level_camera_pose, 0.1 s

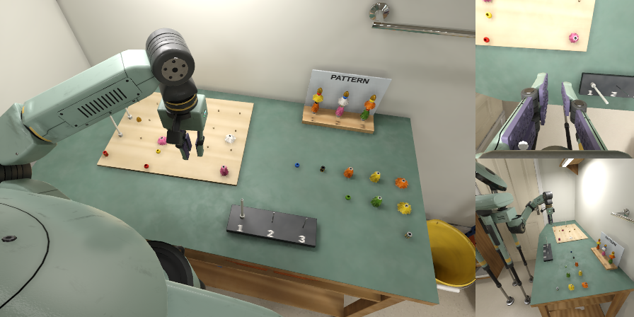R -116 533 403, 0 100 -1, 99 -1 -12, 19. Base. Camera 738, -2 82 57, 100 2 0
R471633351500600499599499488019 B500500500

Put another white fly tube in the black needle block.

R460635359500600501600500492019
